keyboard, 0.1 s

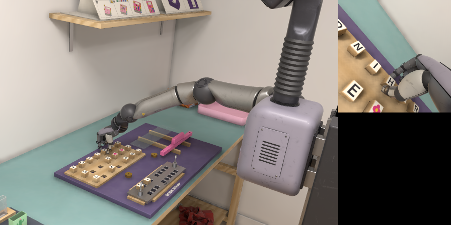R -177 680 1305, 0 100 0, -87 0 48, 8, tips 13 24 104, 13 54 105, 5 36 62, -8 34 56. Base. Camera 726, 4 36 93, 99 -11 0

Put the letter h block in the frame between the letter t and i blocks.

> r7 x2 thumb 1 1 0
